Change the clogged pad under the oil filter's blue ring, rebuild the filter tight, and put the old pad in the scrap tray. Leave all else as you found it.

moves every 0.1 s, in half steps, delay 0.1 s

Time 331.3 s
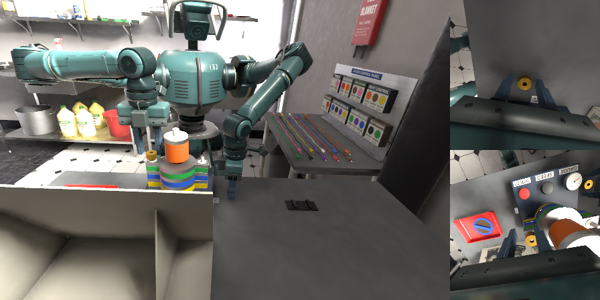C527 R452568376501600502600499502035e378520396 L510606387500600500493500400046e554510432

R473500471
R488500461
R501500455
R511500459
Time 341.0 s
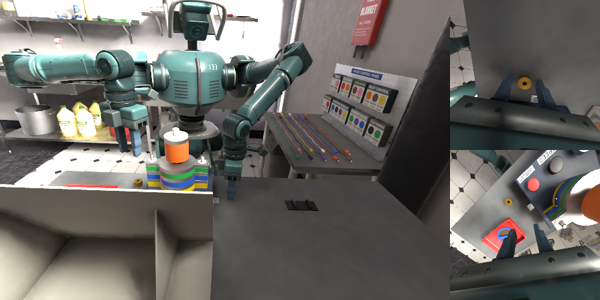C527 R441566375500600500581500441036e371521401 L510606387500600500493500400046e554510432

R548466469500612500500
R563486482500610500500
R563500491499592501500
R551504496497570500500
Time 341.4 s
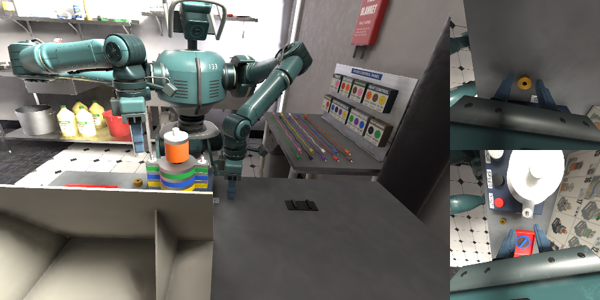C527 R452562370500600500519500402036e382516395 L510606387500600500493500400046e554509432

R530504499499540499500
hold
R500500500500502500500
hold
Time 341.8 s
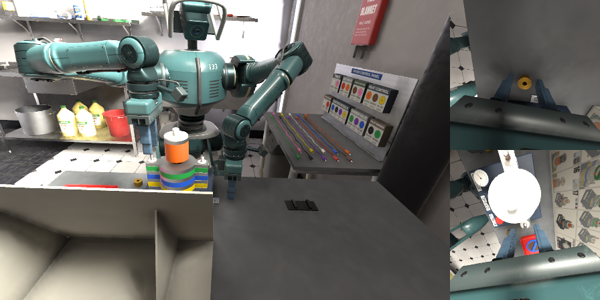C527 R456562370500600500501500400036e385516394 L509606387500600500493500400046e554509432

R500500500500500500500
hold
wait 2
R500500500500500500477
hold
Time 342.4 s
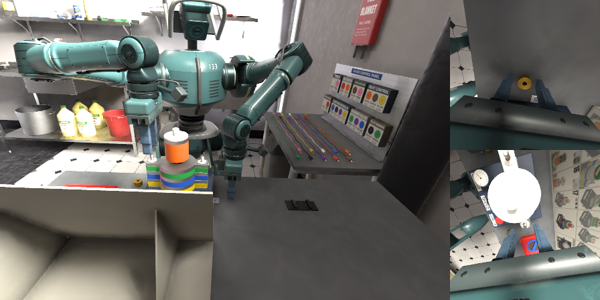C527 R456563370500600500501500400029e385516394 L510606387500600500493500400046e554509432

hold
hold
hold
hold
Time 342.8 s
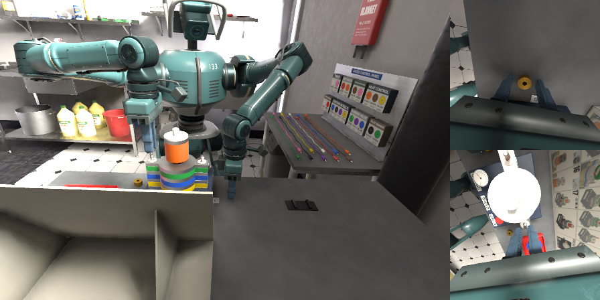C527 R456563370500600500501500400013e385516394 L510606387500600500493500400046e554509432

R500502500
R501512499
R501524499
R500530500
R499528501
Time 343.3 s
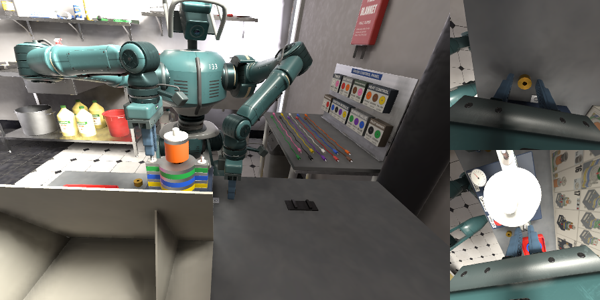C527 R456567370500600500501500400013e385518394 L510606387500600500493500400046e554509432

R500520500
R500514500
hold
hold
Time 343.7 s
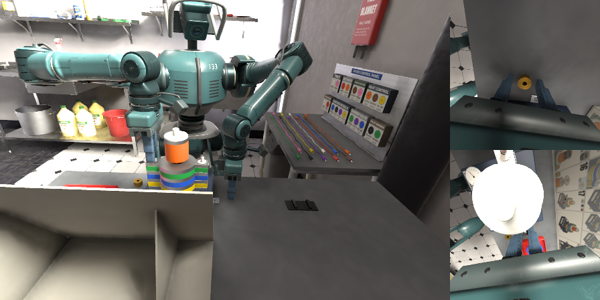C527 R456570370500600500501500400013e384519394 L510606387500600500493500400046e554509432

hold
R500500500
R500502500
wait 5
R499502499
hold
hold
hold
R500504500
hold
hold
R500506497
R499506496
hold
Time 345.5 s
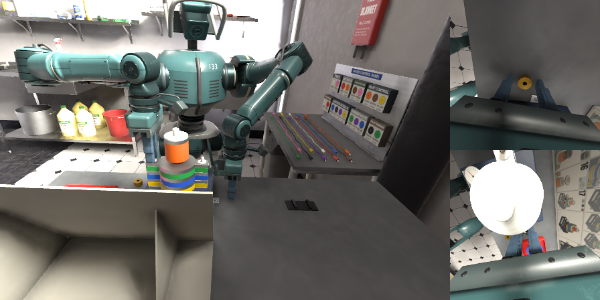C527 R456570370500600500501500400014e384519394 L510606387500600500493500400046e554509432

hold
R499506501
R500506506e497494503
hold
hold
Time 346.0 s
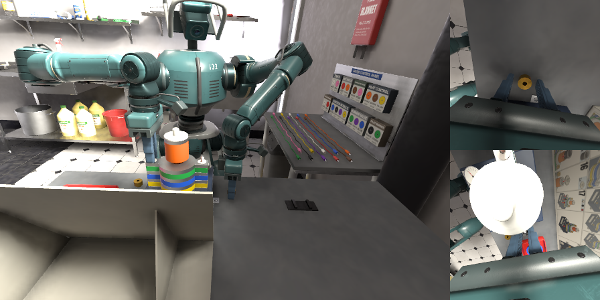C527 R456570371500600499501499400013e384518394 L510606387500600500493500400046e554510432

R500506497
R500506494
R500506494
hold
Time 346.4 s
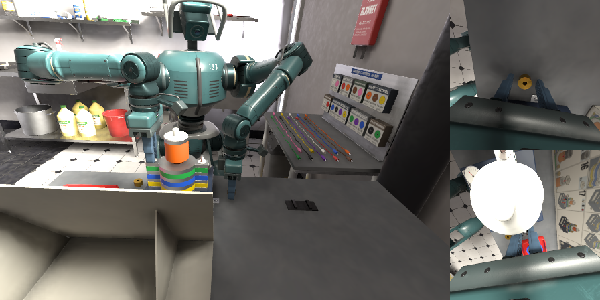C527 R456570370500600500501500400014e384518394 L510606387500600500493500400046e554510432

R500506500
hold
R501506501
R504506502
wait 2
